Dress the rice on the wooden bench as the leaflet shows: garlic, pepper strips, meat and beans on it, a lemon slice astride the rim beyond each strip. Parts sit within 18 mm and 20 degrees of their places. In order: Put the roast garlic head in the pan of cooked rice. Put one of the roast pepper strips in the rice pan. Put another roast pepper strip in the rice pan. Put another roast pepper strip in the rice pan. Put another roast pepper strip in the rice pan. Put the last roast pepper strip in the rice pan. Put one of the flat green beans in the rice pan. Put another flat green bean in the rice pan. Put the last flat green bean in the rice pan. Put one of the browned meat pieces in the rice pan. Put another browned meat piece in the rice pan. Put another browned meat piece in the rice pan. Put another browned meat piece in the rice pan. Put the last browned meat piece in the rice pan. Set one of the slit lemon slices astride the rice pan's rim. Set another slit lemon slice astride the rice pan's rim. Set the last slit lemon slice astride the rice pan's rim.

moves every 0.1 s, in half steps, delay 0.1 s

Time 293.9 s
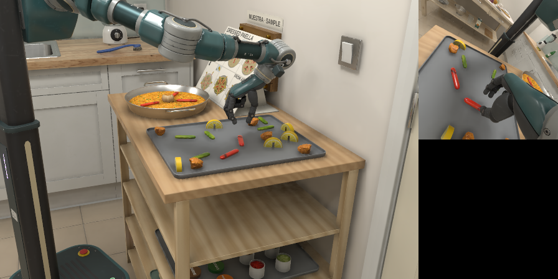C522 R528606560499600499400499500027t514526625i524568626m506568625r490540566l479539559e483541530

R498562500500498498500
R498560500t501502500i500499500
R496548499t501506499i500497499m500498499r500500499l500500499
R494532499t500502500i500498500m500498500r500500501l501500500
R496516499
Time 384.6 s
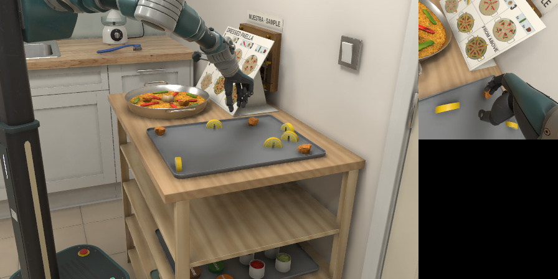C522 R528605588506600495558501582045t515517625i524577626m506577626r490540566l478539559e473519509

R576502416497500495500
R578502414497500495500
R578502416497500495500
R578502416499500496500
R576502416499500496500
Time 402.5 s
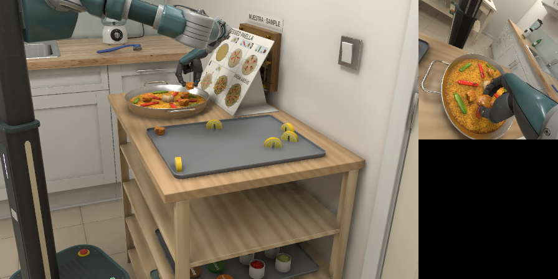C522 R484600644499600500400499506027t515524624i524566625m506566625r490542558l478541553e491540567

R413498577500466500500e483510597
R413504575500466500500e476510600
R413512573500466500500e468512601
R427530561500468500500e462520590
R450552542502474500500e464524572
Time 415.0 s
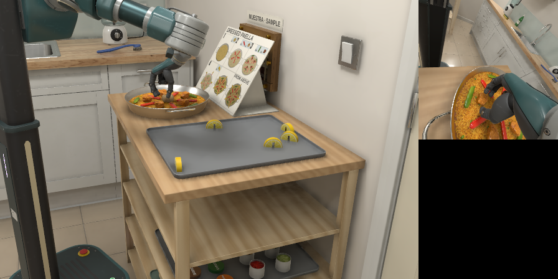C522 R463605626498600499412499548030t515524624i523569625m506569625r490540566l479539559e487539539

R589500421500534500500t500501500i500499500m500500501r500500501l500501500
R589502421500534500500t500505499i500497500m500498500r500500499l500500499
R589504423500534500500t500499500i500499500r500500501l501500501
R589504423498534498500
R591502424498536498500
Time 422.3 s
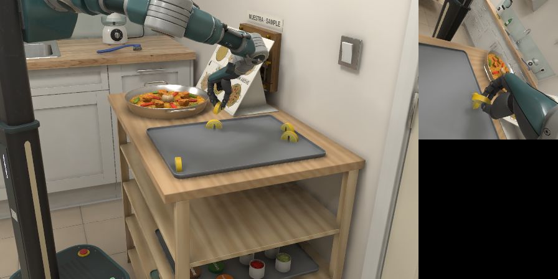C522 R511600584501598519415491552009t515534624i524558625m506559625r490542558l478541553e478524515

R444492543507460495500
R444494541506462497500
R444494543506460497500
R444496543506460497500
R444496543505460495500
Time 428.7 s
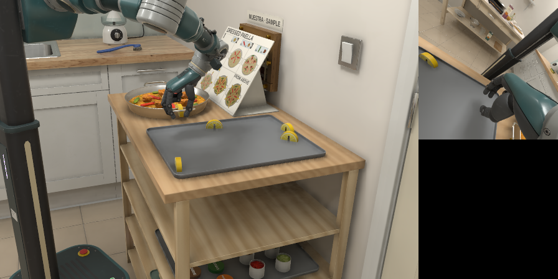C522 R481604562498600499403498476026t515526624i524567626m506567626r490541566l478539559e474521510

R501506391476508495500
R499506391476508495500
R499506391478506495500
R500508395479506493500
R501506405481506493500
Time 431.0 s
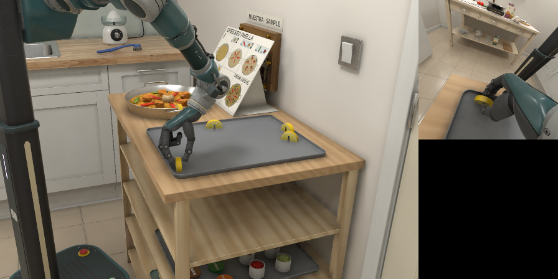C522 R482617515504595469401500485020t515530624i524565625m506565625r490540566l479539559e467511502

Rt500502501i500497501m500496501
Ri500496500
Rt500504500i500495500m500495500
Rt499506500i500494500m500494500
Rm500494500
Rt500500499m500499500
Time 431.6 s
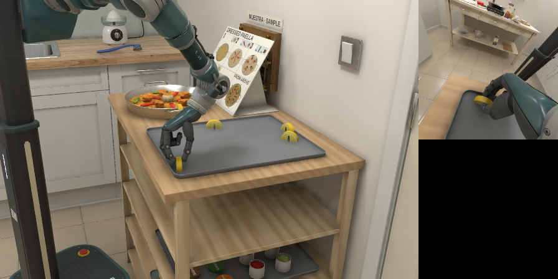C522 R482617515504595469401500485012t515533625i524560626m507560626r490540566l479539559e467511502

Rt501505498i499498499m500498498r500501499
Rt501509497i499497498m500497497r500500497l500500498
hold
Rm499496499r500500497l501500497
Rr500500497
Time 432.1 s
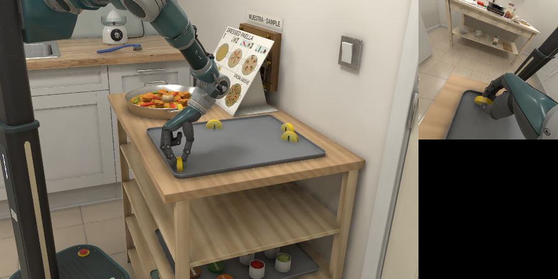C522 R482617515504595469401500485010t515534624i523559625m507558625r490540564l479539558e467511502

Ri500496499r500500497l501501497
Rr500500497
R498496502
R498482502r500501498l500501498
R495466503500502500500
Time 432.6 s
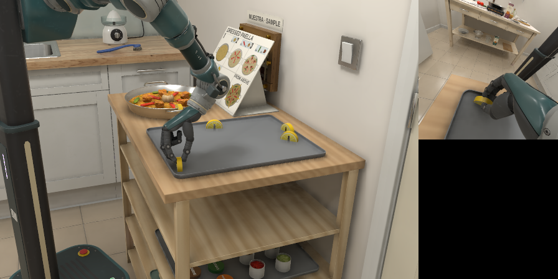C522 R482617515504595469401499485010t515534624i524559625m506558626r491540560l480540554e467511502

R489446519502508498500e478478483
R480436540504514499500r499501499l500501499
R466446568506520497500
R456468589506524497500
R452482602508526497500
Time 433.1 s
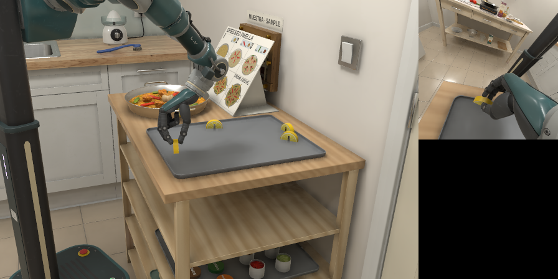C522 R479606522503596471400501494010t515534624i524558625m506558626r490541558l479541552e462506499

R451488604508528497500
R449488604508528497500
R449488604508528497500
R449488604508528497500
R449490604508528497500
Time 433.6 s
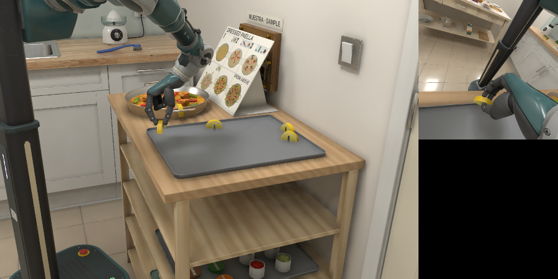C522 R467602548499597476402504517010t515534624i524558625m506558626r490541558l479541552e464508500

R449490604508528497500
R449490604510528497500
R450490602510528497500
R450492602508528497500
R449494604509528495500
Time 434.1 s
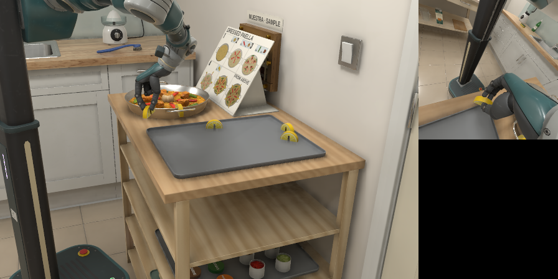C522 R454599574497599484409504540010t515534624i524558625m506558626r490541558l479541552e469515505

R449494604509528495500
R449496604508528497500
R449496604510528497500
R447498604510528497500e534552559
R448500600508528497500e533554569
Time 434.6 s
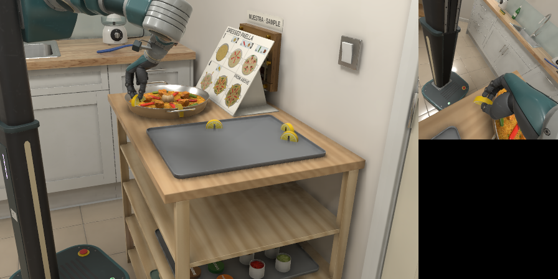C522 R443598600497600491421503561010t515534624i524558625m506558626r490541558l479541552e478527516

R451508594508528497500e526558574
R456518585508526497500e519556567
R468530558506520497500e506548545
R484534530505512497500
R493524509502506498500
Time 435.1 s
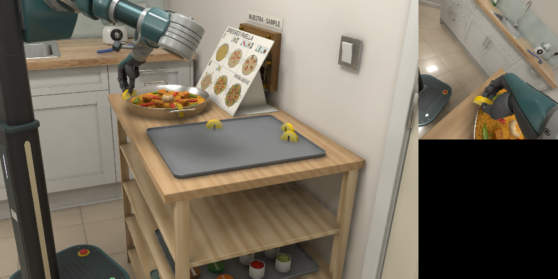C522 R432601622498600498436500577010t515534624i524558625m506558626r490541558l479541552e484542533

hold
hold
R498500500
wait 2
R498504500
R498508500
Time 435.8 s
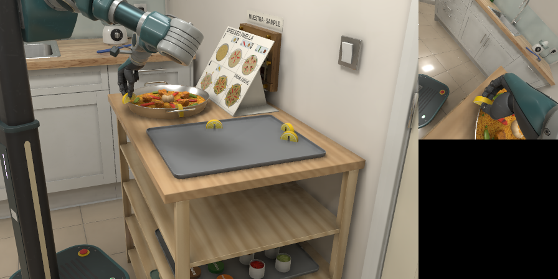C522 R431605623498600499438500578010t515534624i524558625m506558626r490541558l479541552e483544534

R500514502
R499516504
R501520504
R501520504
R502518502
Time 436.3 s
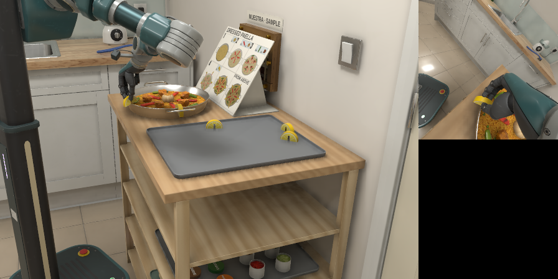C522 R432608624499600499438500578010t515534624i524558625m506558626r490541558l479541552e483545535

R500512502
R500506502
hold
hold
Rt500506498i499497499m500497498r500501500
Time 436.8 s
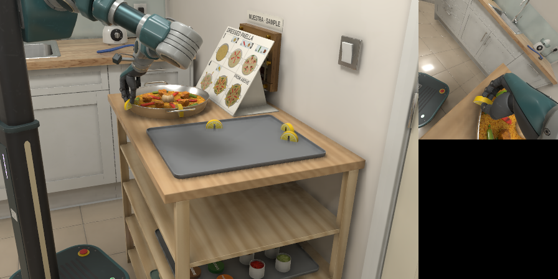C522 R433611624498600499438500578010t516534624i524558625m506558626r490541558l479541552e483546535

Rt500502500i500499500m500499500
Rt500499500i500501500m500501500r500499500
Rt500499500i500501500m500501500r500499500
Rt500498500i500502500m500502500
Rt500497500i500502500m500502500
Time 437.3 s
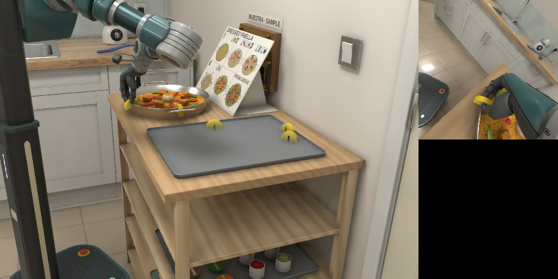C522 R433611624499600499438500578012t516533624i524560626m506560626r490541558l479541552e483546535

Rt499493500i500506500m500507500r500500501l500499501
Rt499489500i500507499m500508499r500500503l500498503
Rt499488501i500506500r500499503l500498505
Rt499490500
Rr500500502l501500504
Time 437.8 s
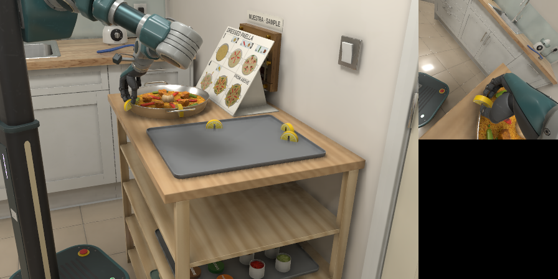C522 R433611624499600499438500578028t515525624i524568625m506568625r490541560l478539555e483546535

Rr500500502l501500502
Rr500500502l500500502
Rt500500501r500500502
Rr500500502l500500501
Rt500501501r500500502
R496490499t501502501r500500502
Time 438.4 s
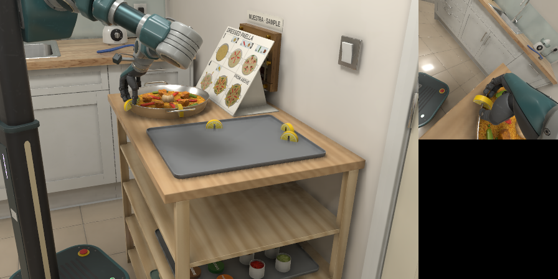C522 R433611624499600499438500578034t514520624i524569626m506569625r490540565l478539559e483546535

R496472499t501503500
R513454496500508500500i499499500
R542450488500520498500t500507498i499496499m500498499r500500499l500500499
R574460478499532496500t500504500i500499500m500498501r499500500l501500500
R595480471499538496500t500504499i500498499m500499500r500500499
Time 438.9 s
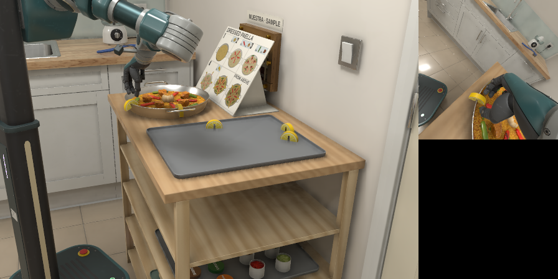C522 R438602623499600499445500583026t515526624i523567625m506568625r490540566l478539559e483541531

R605496468499540496500t500506499i500497499m500498499r500500498l500501498
R607504468499542494500t500499500i500501500m501500500r500500501l500500501
R607504470499542494500m500501501r500500501l500500501
R607504470499542494500m500501501
R607504468499540494500
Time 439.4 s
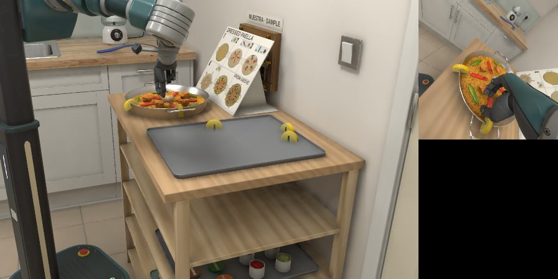C522 R465602615503600497477503597025t515527624i524567625m506568625r490540566l479539560e478529517

R608506466499540494500
R608506466499542496500
R607504468499542494500
R607504468499542494500
R607504468499542494500
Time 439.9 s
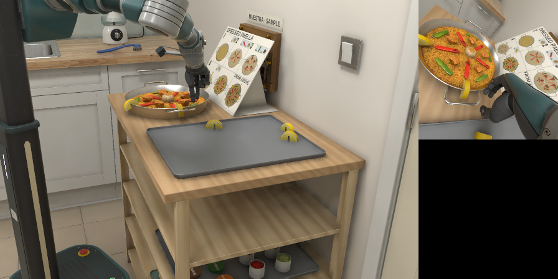C522 R493603607505600495513505599026t515526624i524567625m506568625r490540566l479539560e475523511

R607504468499542494500
R605502470499542494500
R605504470499542494500
R607502470499542494500
R607504468499540494500
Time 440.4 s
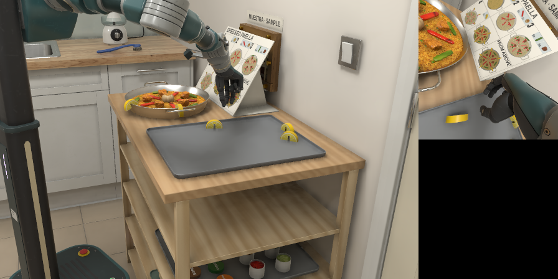C522 R521605599507599491548504588026t515526624i524567625m506568625r490540566l479539560e476523512

R607504468499540494500
R607504468499542494500e518520529
R607502468499542494500e521522535
R605502468499542494500e523522539
R601504469497540494500
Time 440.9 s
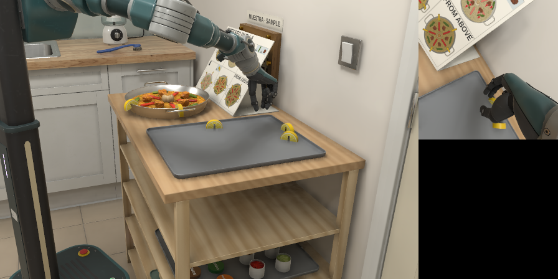C522 R549606591507599488576503565026t515526624i524567625m506568625r490540566l479539560e479528518

R588504474497534494500
R569502479499528496500
R542500488501518496500
R517500494
hold
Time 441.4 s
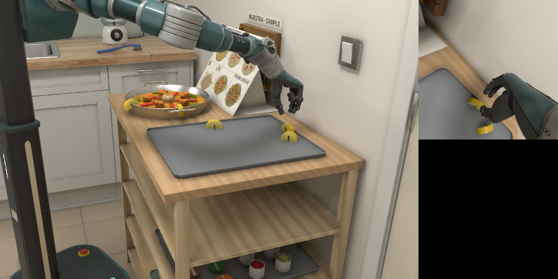C522 R567607586507599486589501545026t515526624i524567625m506568625r490540566l479539560e484533527

hold
R494498501498500500500
R496498501
hold
hold
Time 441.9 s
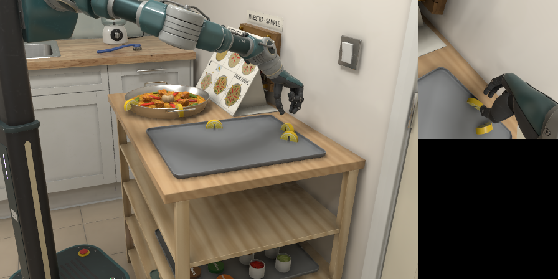C522 R568607586507599485589501545026t515526624i524567625m506568625r490540566l479539560e484533528

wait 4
R496496499
hold
hold
hold
R498516498
R499532494
R499546492
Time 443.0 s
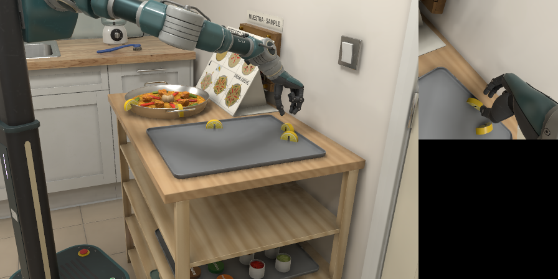C522 R568609585507599485589501545026t515526624i524567625m506568625r490540566l479539560e484534528

R501542490500502498500t500502500i500498500m500498500
R499534494t500503500i500499500m500498499
R499524496t500507499i500497500m500496499r500500497l500500497
R498510500500500500500t500501500i500501500m500499500r500501500l501500500
R496502499t500503500i500498500m500498500r500500499l501500500
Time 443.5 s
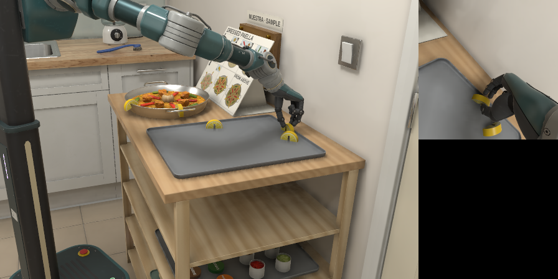C522 R569618584507599485590500544019t515531624i524565625m506565625r490540564l478539558e484538530

Rt500497500i500500501m500501500r500500502l500500502
Rt500500501i500498500m500498500l500500501
Rt500503501i500495500m500496501
Rt500504500i500494499
Rt500506500i500495500m500495500
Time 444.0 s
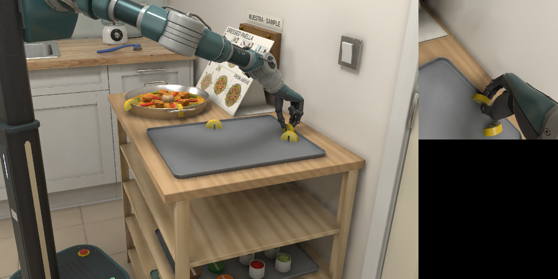C522 R568618584507599485590500544015t515531625i524562625m506562626r490540566l479539560e484538530

Rt500505500i500495500m500494500
Rt500501499i500501500m500499499
Rt500505498i499499499m500498498r500500499l500500499
Rt501508497i499498499m500497498r500500497l500500497
Ri499496499l501500497
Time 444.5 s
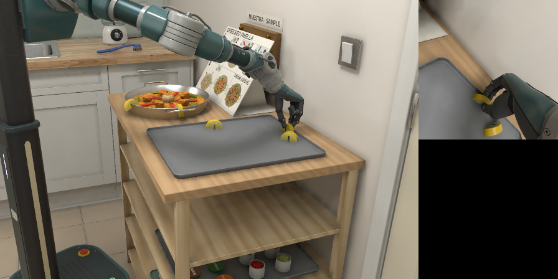C522 R568618584507599485590500544011t515534624i523560625m506559625r490540565l479539559e484538530

Rr500500497
Rr500500497l501501498
Rr500500497l500500498
Rr500500497l500500498
Rr500500497l500500498
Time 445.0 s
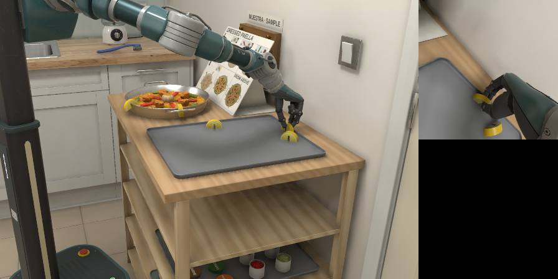C522 R568618584507599485590500544010t516534624i523559625m507559626r490540561l479540555e484538530

R496490499
R496474499
R489452505500494500500t500506499r500501499l500501499
R472432514502486502500
R447434531505476507500
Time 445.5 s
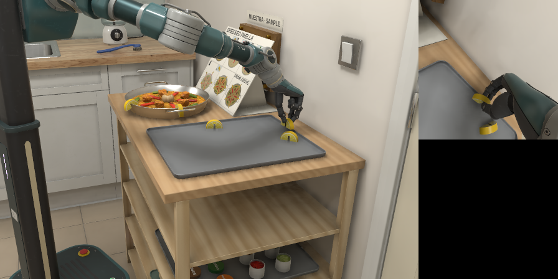C522 R567612584507599485589501547010t515534624i523559625m507559625r490541558l479540553e484536529

R423454544505468509500i500497499r499501499l500501499
R408476554507462509500
R401486559507460509500
R401488559507460511500
R401488561507462511500
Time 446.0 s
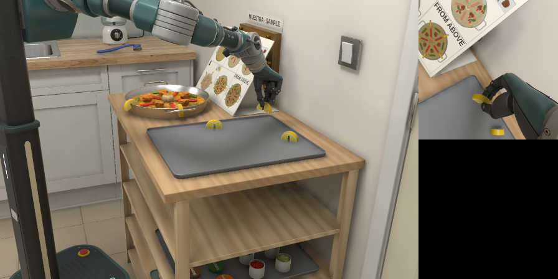C522 R548603596504600492571503570010t515534625i524559625m507559626r490541557l478542552e481529520

R405488562507462511500e500492498
R406488566507462509500e503498505
R413486573507460509500e510502515
R420488582507460511500e514518528
R433486590507462511500e520526543
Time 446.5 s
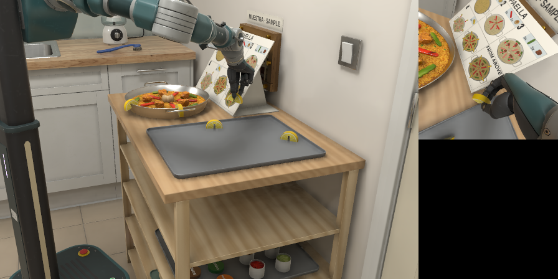C522 R523600615497600498541504591010t515534625i524559625m507559626r490542557l478542552e482529522

R440490597505462511500e524532558
R450490602507462509500
R451494604507462509500
R456500601507462509500
R459510593507464509500
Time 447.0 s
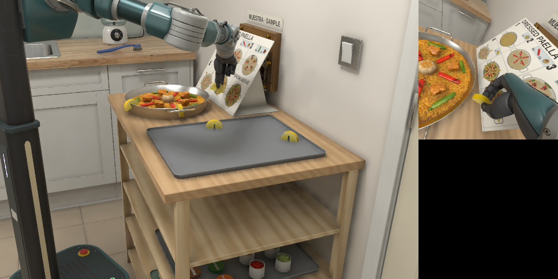C522 R511598637489599500512501599010t515534625i524559625m507559626r490542557l478542552e487536535

R468524572505470507500
R480534542503480505500
R490532515502488502500
hold
hold
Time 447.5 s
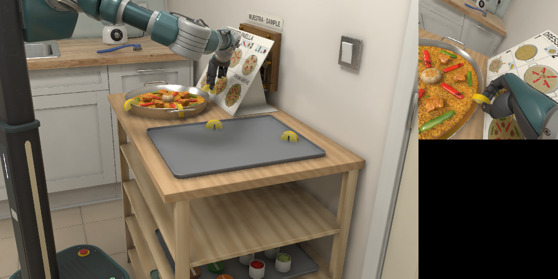C522 R506605650484599500492498600010t515534625i524559625m507559626r490542557l478542552e488545551

hold
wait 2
R498502502
R498506502
R496512501
R492516501
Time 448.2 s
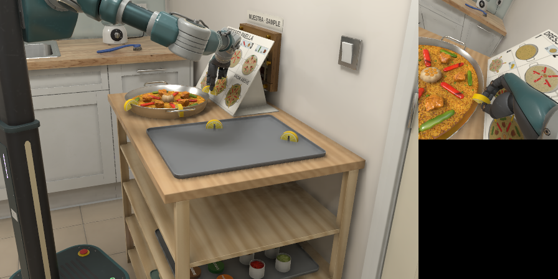C522 R506605650485599501492498600010t515534625i524559625m507559626r490542557l478542552e488545551

R490518499
R490520499
R492516499
R494514499
R496506499
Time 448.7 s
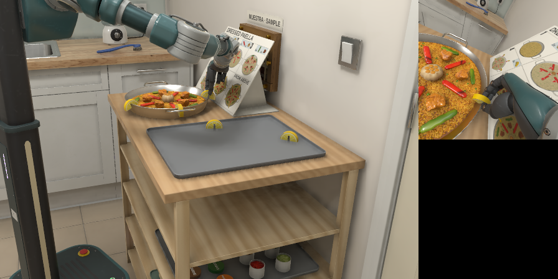C522 R505610650485599501492498600010t515534625i524559625m507559626r490542557l478542552e488547551

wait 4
R496500499
hold
hold
Rt500503499i500499499m500498499
Rt501500500i500500501m500499500
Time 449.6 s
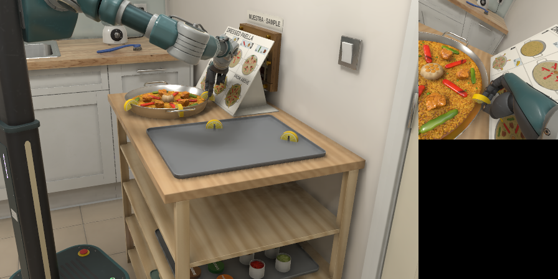C522 R505611650485599501492498600010t515534625i524559625m507559626r490542557l478542552e487547551

Rt500499500i500501500m500501500
Rt500498500i500501500m500502500
Rt500497500i500502499m500502499
Rt500496500i500503500m500503500
Rt500490500i500508500m500508500r500500502l500499502
